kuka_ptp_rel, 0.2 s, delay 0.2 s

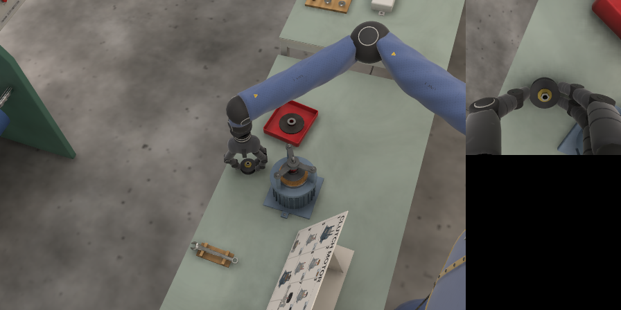R joints 101 18 -119 76 -67 16 -66, 906 -95 25, -1 0 -100, -82 -58 1, 48, tips 0 -35 176, 15 35 178, -15 36 178. Torso joints 626. Base. Camera 239 701 1700, 37 -40 -84, -83 -54 -11

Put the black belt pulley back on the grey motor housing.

PTP_REL {A1 1.54, A2 0.10, A3 -0.45, A4 0.89, A5 -0.15, A6 1.07, A7 0.56}
GRIP(33.8)
